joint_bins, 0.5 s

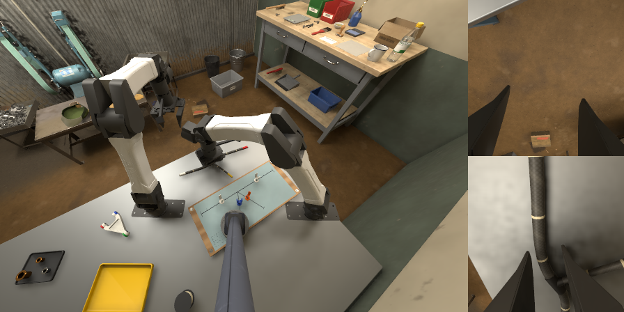R joints 64 40 75 59 94 -59, 295 76 19, 11 6 -99, -83 -55 -13, 34. L joints 1 26 76 80 90 1, 398 293 110, -2 1 -100, 0 100 1, 75. Camera -91 1 631, 54 1 -84, 2 -100 0

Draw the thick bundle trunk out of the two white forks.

128 121 89 179 128 128 203 128 128 128 128 128 128 255
